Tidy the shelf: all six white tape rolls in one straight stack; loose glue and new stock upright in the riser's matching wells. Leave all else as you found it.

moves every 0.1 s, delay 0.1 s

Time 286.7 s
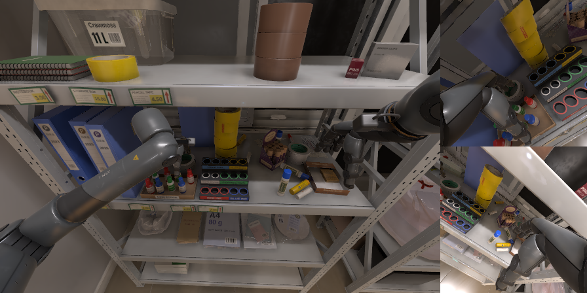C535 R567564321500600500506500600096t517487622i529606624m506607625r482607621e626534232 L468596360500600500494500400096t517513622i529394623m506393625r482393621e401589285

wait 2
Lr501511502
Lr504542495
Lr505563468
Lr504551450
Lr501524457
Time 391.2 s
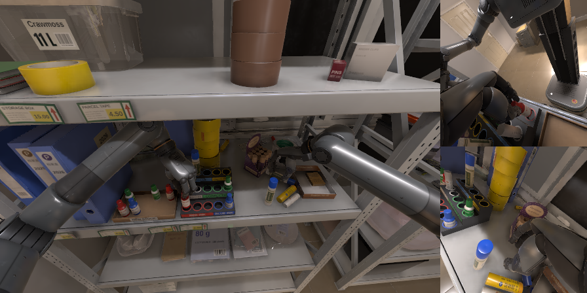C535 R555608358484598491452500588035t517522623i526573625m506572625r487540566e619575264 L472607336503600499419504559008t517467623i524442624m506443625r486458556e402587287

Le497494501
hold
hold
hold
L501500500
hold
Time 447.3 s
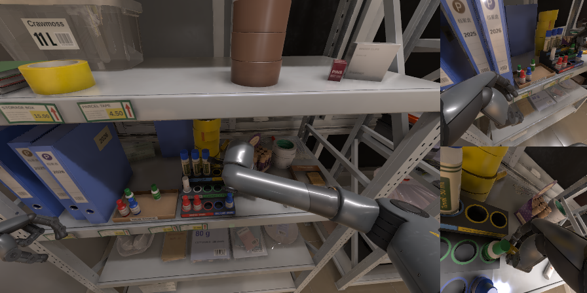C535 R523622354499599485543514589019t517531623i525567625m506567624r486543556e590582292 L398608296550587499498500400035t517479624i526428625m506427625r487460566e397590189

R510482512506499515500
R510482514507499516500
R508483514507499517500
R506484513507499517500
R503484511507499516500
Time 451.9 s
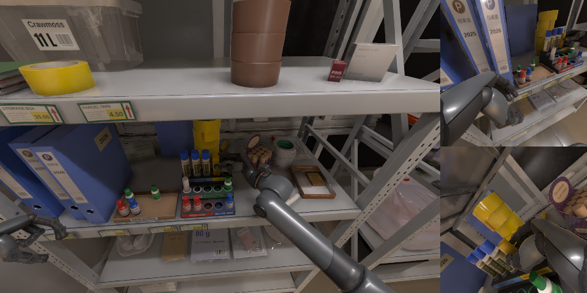C535 R501602364402512513513500599019t517531623i525567625m506567624r486543556e592615259 L398608296550587499498500400035t517479624i526428625m506427625r487460566e397591189

Rt501500500i500499500m500499500 L519500507498506491500
Rt500499500i500501500m500501500 L531501512497507489500
R500501501t500499500i500502500m500502500 L540502515496507488500
Rt500499500i500503500m500503500 L545503516497507487500
R501499500t500498500i500503500m500503500 L545504516497508487500
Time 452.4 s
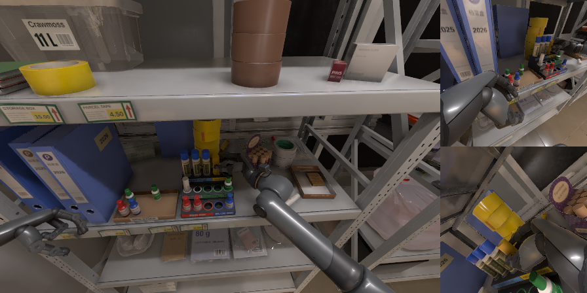C535 R501602364402512513514500599023t517529623i525569625m506568624r486543556e592615259 L411608301562578490488497401035t517479624i526428625m506427625r487460566e393592195

R506493499t500497500i500503500 L545504517497508486500
R512487498t500498500i500501500 L544504517497507486500
R518482495500501495500t500495500i500502500m500502500r500498504e520487499 L545504516498507488500e494509524
R522479492501502490500t500495501m500502500r500497506 L546502514499506490500
R525479490501504486500t500495501m500502500r500498508 L546499511500504493500
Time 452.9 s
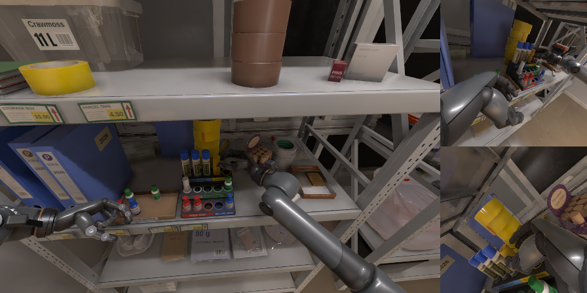C535 R506598363402515514514500599029t517526623i526572625m506571624r487542557e597612258 L436610309577560476473496404035t517479624i526428625m506427625r487460566e390597209

R525483488501506484500 L545497509501503495500
R524485487501506483500t500498500r500500504 L537496507501503495500
R523487488501505483500 L526497505501504495500
R523489489501505482500 L513498502
R524490489501504482500r500500501
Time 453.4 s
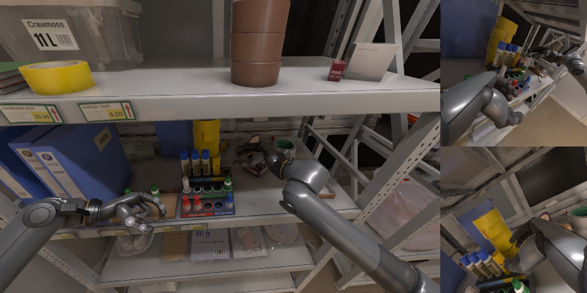C535 R519589357412542523522492597036t517520624i526573625m506573624r487540566e607605255 L457609313580551469464500407035t517479624i526428625m506427625r487460566e389601219

R525492489500503482500
R527494489500503482500
R529497490499501482500e523466492
R531500492499500482500e522463489
R533504493498497482500
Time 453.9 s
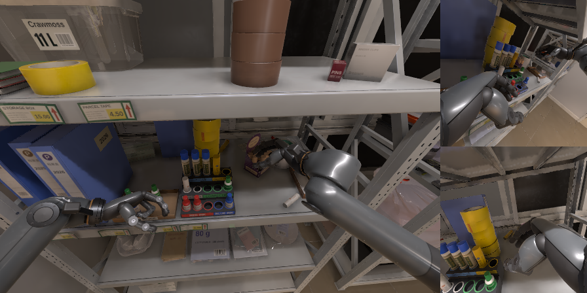C535 R534586352433569528524484596037t517520624i526573625m506573624r487540567e619590252 L458608313581550469464500407035t517479624i526428625m506427625r487460566e389602220

R535508494497495483500
R536513496496493484500
R535516498496491485500 L500500500
R533520499496489486500
R530522500497488486500
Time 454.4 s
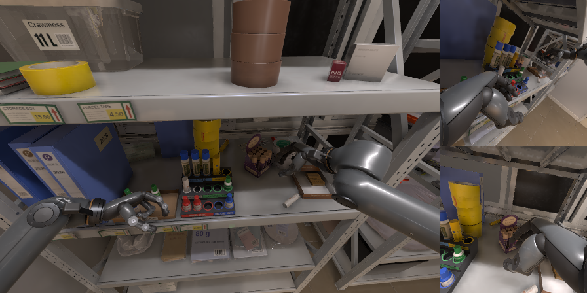C535 R553593348455587518509484598037t517520624i526573625m506573624r487540567e627571244 L458608313581551469464500407035t517479624i526428625m506427625r487460566e389602220

R527523499498487487500
R523524498499487487500
R519524498501487487500 L500500500
R515524497502487487500
R511523496503487488500 L500500500500500499500
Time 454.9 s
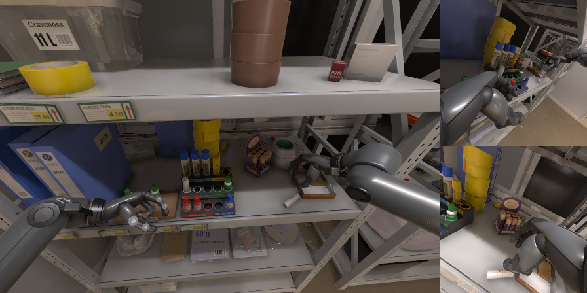C535 R568605347475597508481487597037t517520624i526573625m506573624r487540567e629563241 L458608313581551469464500407035t517479624i526428625m506427625r487460566e389602220

R509522496504487487500
R506520495505488487500 L500500500500500500500
R503518495506488487500
R502517495506489487500
R501514496505490487500
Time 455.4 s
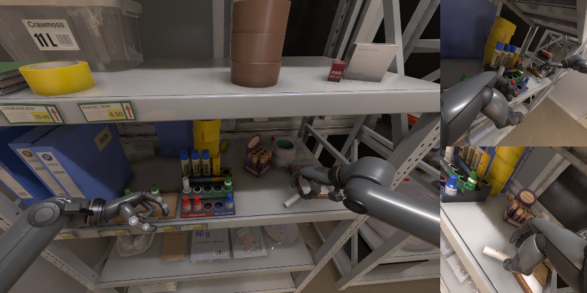C535 R573617345497599512456488589037t517520624i526573625m506573624r487540567e629563240 L458609313581550469464501407035t517479624i526428625m506427625r487460566e389602220

R500510497505492487500
R499506498504494488500
R499503499502497492500
R499501500501499497500
hold
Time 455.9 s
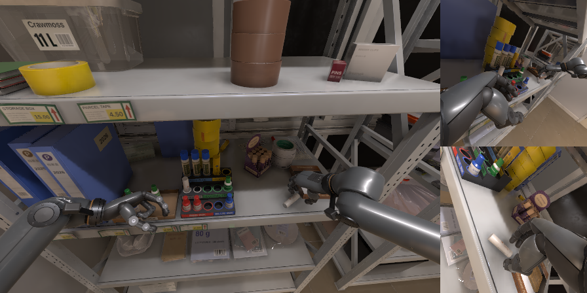C535 R574622344516597520443492581037t517520624i526573625m506573624r487540567e629566240 L458608313581550469464501407035t517479624i526428625m506427625r487460566e389602220

hold
hold
R491502498
R481505496500499500500
R477509496
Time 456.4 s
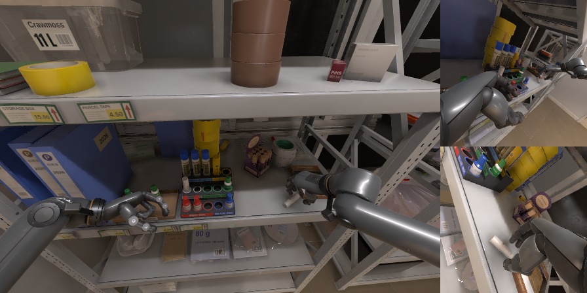C535 R571623343516597521442492581037t517520624i526573625m506573624r487540567e628567240 L458608313581550469464501407035t517479624i526428625m506427625r487460566e389602220

R480512496500498500500
R487514497
R495514499
R499512499
R500508500
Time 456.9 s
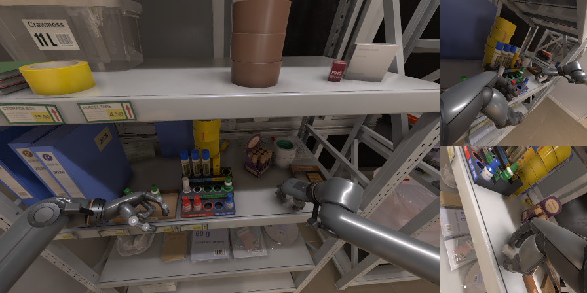C535 R564629342516596521441492580037t517520624i526573625m506573624r487540567e626576243 L458608313581550469464501407035t517479624i526428625m506427625r487460566e389602220

R500505500
hold
hold
hold
R502502501t501502500i500498500m500499500
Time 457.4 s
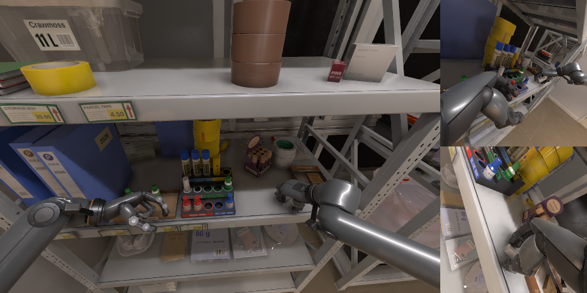C535 R564630342516596521440492580037t516520623i526573625m506573624r487540567e626577243 L458609314581550469464501407035t517479624i526428625m506427625r487460566e390602220

R502500501t501506499i500496499m500497499r500500499
Rt502511498i500494499m500495499r500500497
Rt502515497i499492498m500493498
R500499500t501513498m500494499r500500497
Rt500509498i500495499m500495499r500500497
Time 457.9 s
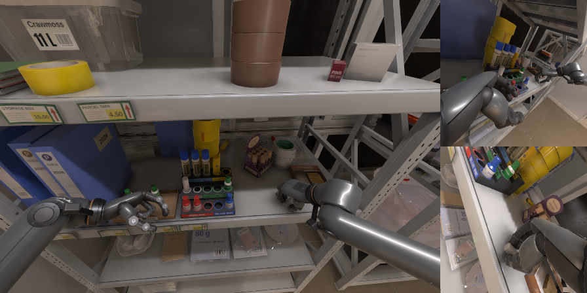C535 R564630342516597521441492580018t518532621i525566623m506567623r487540564e626577243 L458608313581550469464501407035t517479624i526428625m506427625r487460566e389602219

Ri500494499m500496499r500500497
R500499500t501507498i499493499m500495499r500500497
R500495500r500500497
R500489500t501508498
R500485500t502509498i499493499m500496499r500501498
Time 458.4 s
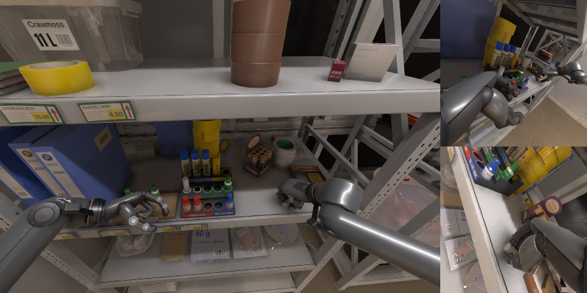C535 R564629342516597521441492580015t517533622i525565624m506564623r487540559e626577243 L458608313581550469464501407035t517479624i526428625m506427625r487460566e389602219

R500485500t502510497
R500491499m500496499r500501499
Rt501511497i499492498m500495499r500501499
R500500500r500501499
hold
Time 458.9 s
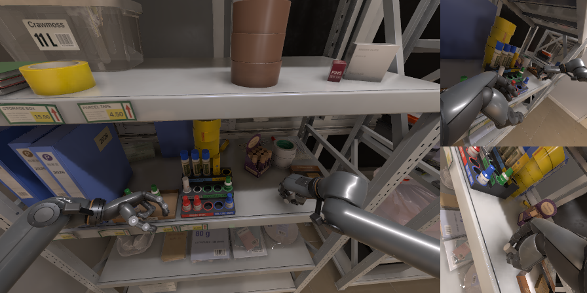C535 R564624342516596521441492580014t517533622i525564625m506563624r487542557e627573243 L458608313581550469464501407035t517479624i526428625m506427625r487460566e389602220

hold
R493492504501503504500
R486484510501506508500
R477481515501508512500t502512496i499491497m500495498r500501499
R470481518502509514500
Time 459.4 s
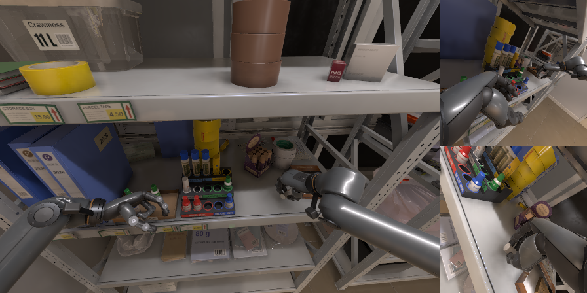C535 R560619345509597521446487583014t517533622i525564625m506563624r487542557e626575245 L458608314581550469464501407035t517479624i526428625m506427625r487460566e389602220

R466481518502510515500
R465482516502510516500
R466483513502510516500
R466483510502510515500
R466482506502510515500
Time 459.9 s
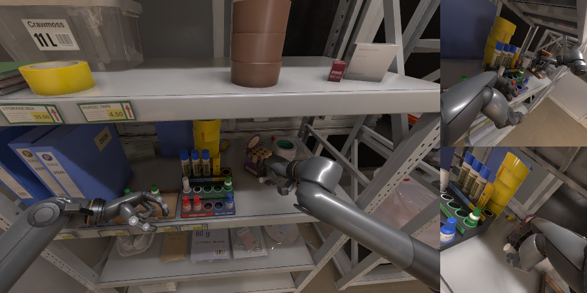C535 R541610354485596525469472591014t517533622i525564624m506563624r486543556e618590255 L458608313581550469464501407035t517479624i526428625m506427625r487460566e389602219

R467482503503510516500e479524511
R468481498503510516500
R469480494502510516500
R470481490502510515500
R471482488502510515500
